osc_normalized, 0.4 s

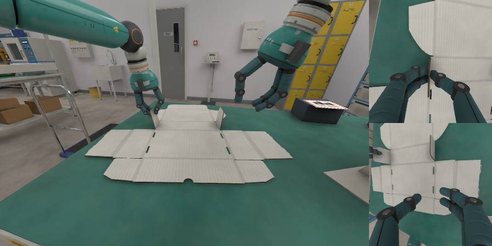R 520 -161 147, 21 30 -93, 4 -95 -30, 36, tips 0 -27 145, 12 26 146, -12 26 147. L 671 112 62, 20 -14 -97, -4 -99 14, 0, tips 0 6 145, 12 -9 146, -12 -8 146. Base. Head 0 26. Camera 200 -2 240, 90 0 -44, 0 -100 0

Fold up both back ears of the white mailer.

[0.000, 0.000, 0.000, 0.000, 0.000, 0.000, 0.43, 0.000, 0.000, 0.000, 0.000, 0.000, 0.000, 0.000, 0.000, 0.000, 0.000, 0.000, 0.000, 0.000, 0.000, 0.000, 1.00, 0.000, 0.000, 0.000, 0.000, 0.000, 0.000, 0.000, 0.000, 0.000, -0.154, 0.275, -0.083, 0.000, 0.000]
